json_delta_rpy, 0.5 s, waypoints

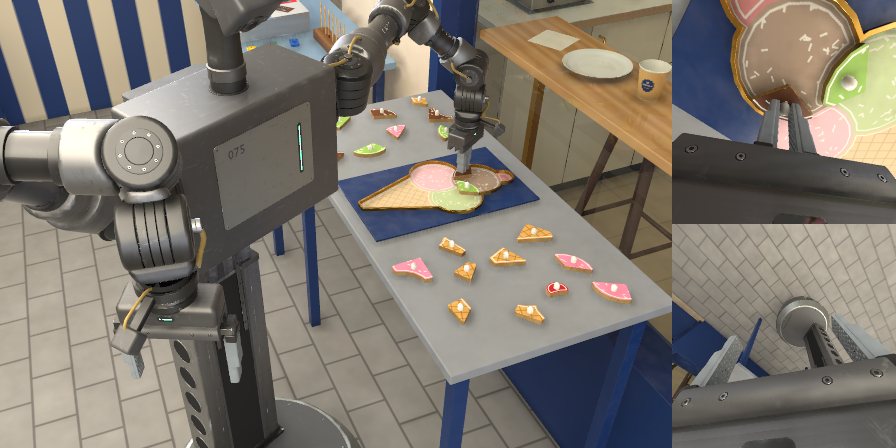R 410 -380 1285, 0 0 -100, -77 -64 0, 110. L 54 735 885, 0 0 -100, 11 -99 0, 13. Base. Camera 957 -664 1945, -56 56 -61, 72 69 -3

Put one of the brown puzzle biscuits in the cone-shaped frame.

{"right": {"position": {"x": -0.1, "y": -0.2, "z": -0.1}}, "left": {"position": {"x": -0.7, "y": -0.7, "z": -1.5}, "grip": 0.18}}
